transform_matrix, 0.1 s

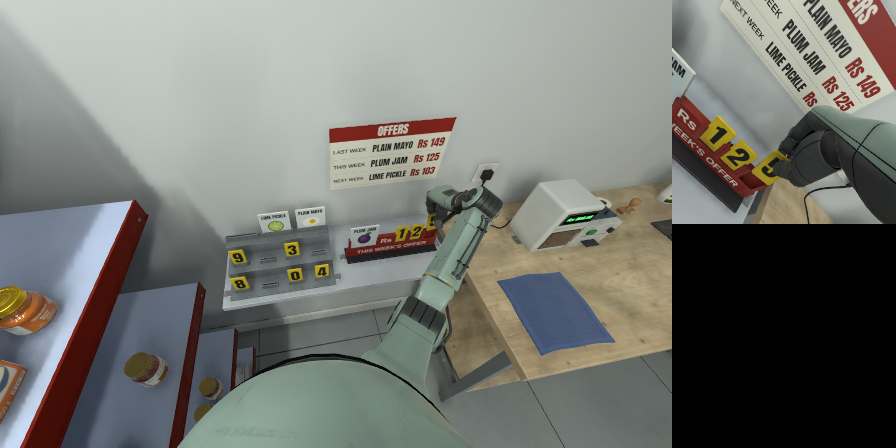R 697 -415 175, 18 -17 -97, 97 18 15, 0, tips 20 46 149, 27 65 149, 5 64 150, -16 60 146. Base. Head -6 49. Camera 107 -9 852, 65 -7 -75, -11 -99 0
matrix: -0.150 0.973 0.177 0.697 0.969 0.181 -0.170 -0.415 -0.197 0.146 -0.969 0.175; gripper: 0.000; thumb: 0.020 0.046 0.149; index: 0.027 0.065 0.149; middle: 0.005 0.064 0.150; ring: -0.016 0.060 0.146
base: 0.000 0.000 0.000
head: -0.111 0.852

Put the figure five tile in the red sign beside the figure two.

matrix: -0.150 0.973 0.177 0.701 0.969 0.180 -0.170 -0.414 -0.197 0.146 -0.969 0.175; thumb: 0.020 0.064 0.143; index: 0.026 0.057 0.146; middle: 0.006 0.058 0.147
